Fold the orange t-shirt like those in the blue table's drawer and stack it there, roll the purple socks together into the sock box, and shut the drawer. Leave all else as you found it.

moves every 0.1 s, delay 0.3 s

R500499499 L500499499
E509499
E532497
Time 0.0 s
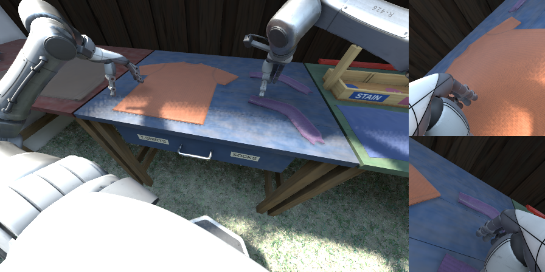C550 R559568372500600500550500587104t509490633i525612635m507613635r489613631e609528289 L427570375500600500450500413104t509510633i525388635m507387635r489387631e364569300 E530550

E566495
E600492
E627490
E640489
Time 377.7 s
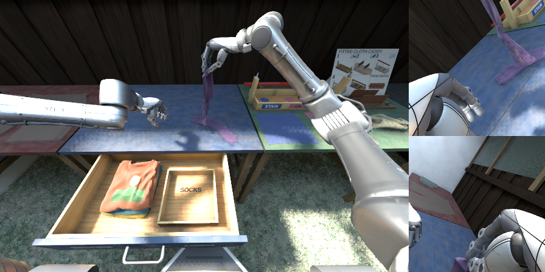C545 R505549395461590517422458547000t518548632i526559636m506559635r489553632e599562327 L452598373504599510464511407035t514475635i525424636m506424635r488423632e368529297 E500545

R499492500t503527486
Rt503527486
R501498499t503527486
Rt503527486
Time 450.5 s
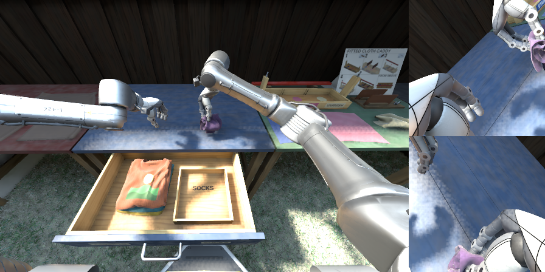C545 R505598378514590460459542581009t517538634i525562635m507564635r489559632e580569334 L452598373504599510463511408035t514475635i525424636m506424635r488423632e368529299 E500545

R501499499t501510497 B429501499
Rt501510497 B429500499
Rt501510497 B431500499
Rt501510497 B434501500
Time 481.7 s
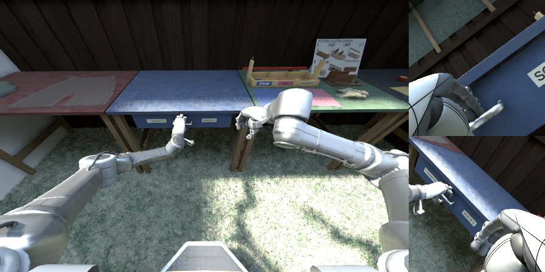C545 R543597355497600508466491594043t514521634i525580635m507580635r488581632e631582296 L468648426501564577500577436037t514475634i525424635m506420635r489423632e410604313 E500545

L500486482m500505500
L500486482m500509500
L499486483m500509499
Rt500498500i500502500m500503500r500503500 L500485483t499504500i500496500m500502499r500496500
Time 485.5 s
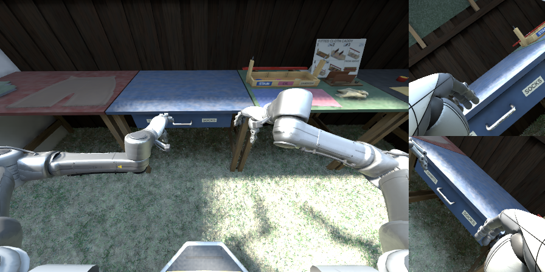C545 R543597355497600508466491594089t510498634i525604635m507603635r488604632e631582296 L458614375507585552488553416088t510502634i525397636m507397635r488396631e368576296 E500545

done
